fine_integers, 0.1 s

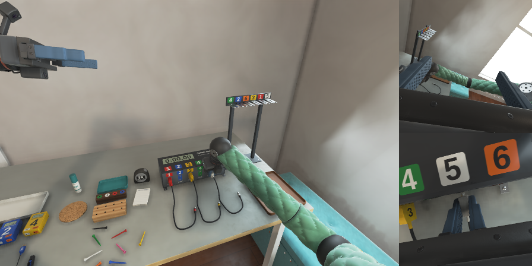R 821 -272 45, 37 2 -93, 6 -100 0, 12. L 643 100 590, 1 -99 -13, -97 -4 25, 110. Camera 154 -25 643, 85 -24 -47, -27 -96 0
82129,-27209,4485,-30732,-978,-5977,1215,64299,9968,58971,14302,-10902,9767,11000

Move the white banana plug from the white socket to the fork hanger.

80187,-27335,4563,-30751,-995,-5820,0,64051,9899,59089,14292,-10920,9786,11000
